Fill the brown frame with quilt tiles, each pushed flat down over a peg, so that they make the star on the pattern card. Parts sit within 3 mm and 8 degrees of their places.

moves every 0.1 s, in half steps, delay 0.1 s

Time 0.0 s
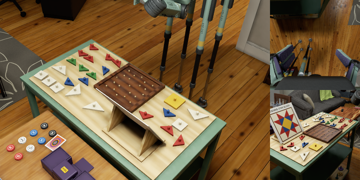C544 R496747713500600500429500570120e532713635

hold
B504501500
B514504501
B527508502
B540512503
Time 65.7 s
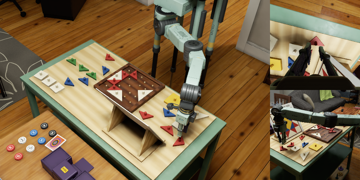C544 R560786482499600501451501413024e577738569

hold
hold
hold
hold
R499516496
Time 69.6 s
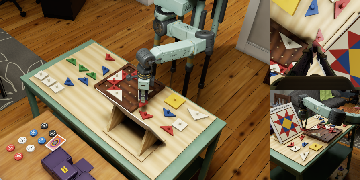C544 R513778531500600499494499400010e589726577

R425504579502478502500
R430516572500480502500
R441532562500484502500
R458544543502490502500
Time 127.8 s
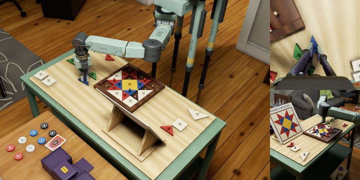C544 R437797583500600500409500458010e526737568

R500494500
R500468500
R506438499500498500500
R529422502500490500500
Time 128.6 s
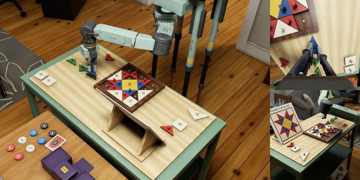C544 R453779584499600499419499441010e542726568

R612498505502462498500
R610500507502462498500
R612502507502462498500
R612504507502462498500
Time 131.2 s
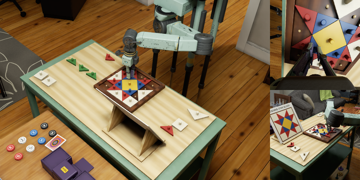C544 R500794586500600500454500411010e589731575

hold
hold
R500500500
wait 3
R500500500500500500514
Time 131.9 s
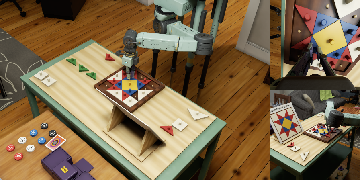C544 R500794586500600500454500411010e589731576

hold
hold
hold
hold
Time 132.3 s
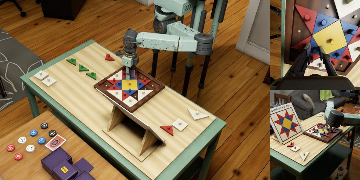C544 R500794586500600500454500411025e589731576

hold
R500488500
R498464502
R491448518
R469450547500502500500
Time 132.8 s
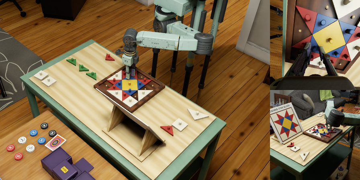C544 R499789587500600500454500411025e588728576

R451466575
R443482590500502500500e415478475
R444492592500502500500e402502469
R443498590502502500500e397500476
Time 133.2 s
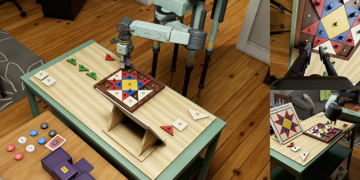C544 R489782603500600499453499412025e571723571

R442502592502502500500e386496484
R444500592500502500500e380506487
R443502590500504502500e382504496
R446506583e392494509
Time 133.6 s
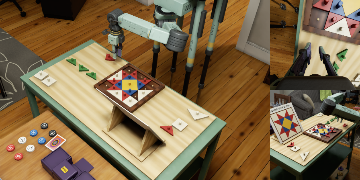C544 R477782623501600499452500413025e546723569

R455512572e402510509
R468518552e425530502
R482518529e458526501
R494510511e486510500
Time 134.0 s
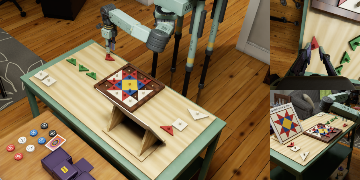C544 R468785637500600499451500413025e529726571

hold
hold
hold
hold
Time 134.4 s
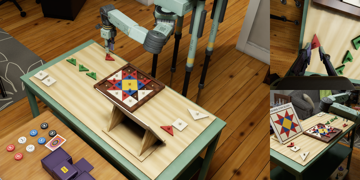C544 R468786637500600500451500413025e529726570

R498518500
R498536500
R498544500
R500540500
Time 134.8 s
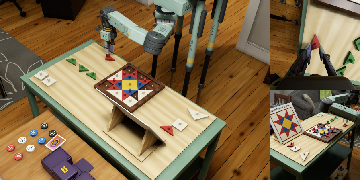C544 R468791637500600500451500413025e528728570

R500532500500502500500
R500522500
hold
hold
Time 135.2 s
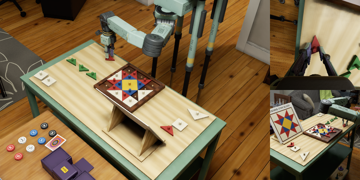C544 R468797637500600500450500413025e527731570

R500500500
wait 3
R500500500500500500483
hold
hold
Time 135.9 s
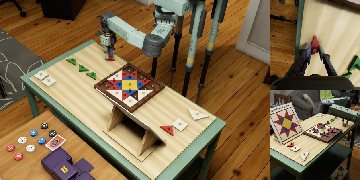C544 R468797637500600500450500413023e527731570

hold
hold
hold
hold
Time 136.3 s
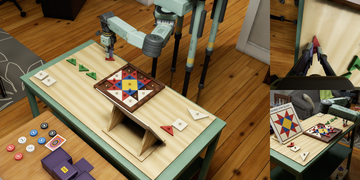C544 R468797637500600500450500413011e527731570

hold
R500484500500500500490
R500454500
R506430489500502500500
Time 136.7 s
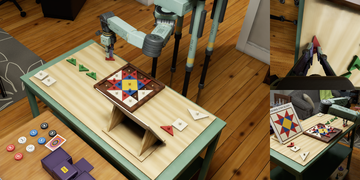C544 R468795637500600500450500413010e528729570

R517422465500506500500
R529436441500512498500
R538458419500518498500
R544480406500522498500
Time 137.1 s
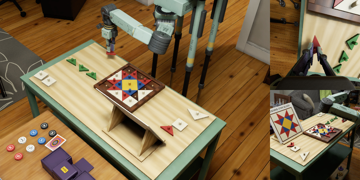C544 R472780628500600500445500417010e542727568

R547494401500522498500
R547500401500522500500e599526497
R546500404498520500500e596508507
R545500402498520498500e596496515
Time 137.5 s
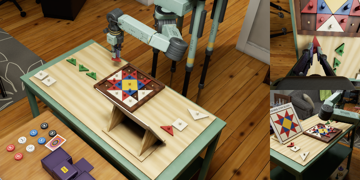C544 R482778608499600501432500427010e564733567

R545502402500522498500e586494521
R547502401500522498500e578498522
R547500401498522500500e573488527
R545500402498522500500e563494525
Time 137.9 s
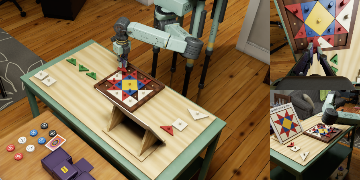C544 R491779587500600501421501439010e581732572

R546498404498522500500
R546502404498522500500e541504518
R545504402498520498500e536488521
R543516410498520498500e527500514
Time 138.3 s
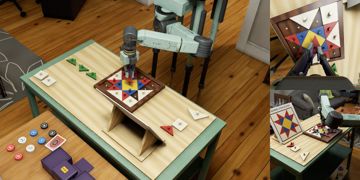C544 R500779568499600501413500451010e589733575

R535534426498518500500
R522546448500512500500
R508544476
R501534496
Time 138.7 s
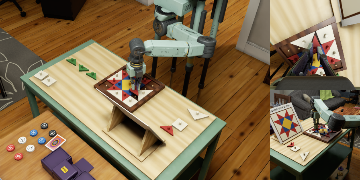C544 R508785552500600501408500461010e594736576

R498516502498500500500
hold
hold
hold
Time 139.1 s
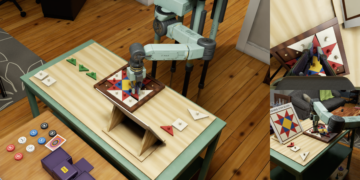C544 R508789552500600500408500462010e594738576

hold
R500502500500502500500
R500508500500506500500
R500512500500506500500
R500512502
R500510502
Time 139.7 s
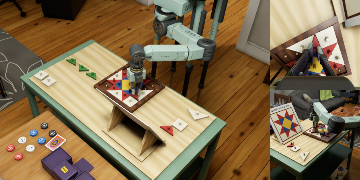C544 R508791552500600500406500465010e594740576

R500510500
R500510500
R500512500
R500510500
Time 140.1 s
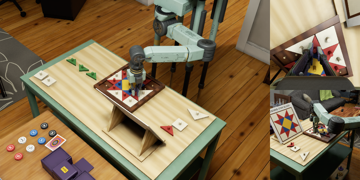C544 R508793552500600500406500465010e594740576

R500508500
R500506500
hold
hold
R500500500
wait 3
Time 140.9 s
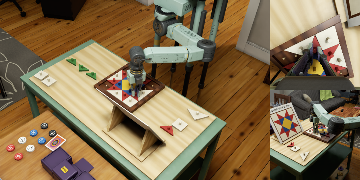C544 R508794552500600500406500465010e594741576

R500500500500500500514
hold
hold
hold
hold
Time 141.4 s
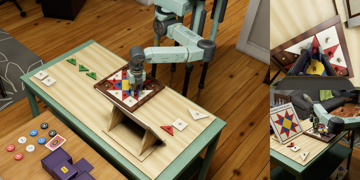C544 R508794552500600500406500465024e594741576

hold
R500492500
R502468498
R508450489
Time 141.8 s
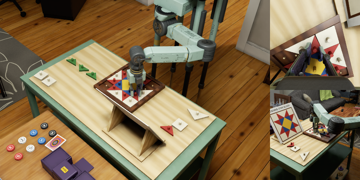C544 R508791551500600500406500465024e594740576

R529450463500498500500
R549462438
R561478424500496500500
R560492422
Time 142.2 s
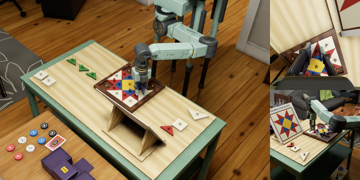C544 R517783540500600500407500463024e597737578

R562498417500496498500
R564500417
R562500419498496500500
R564500417498496500500
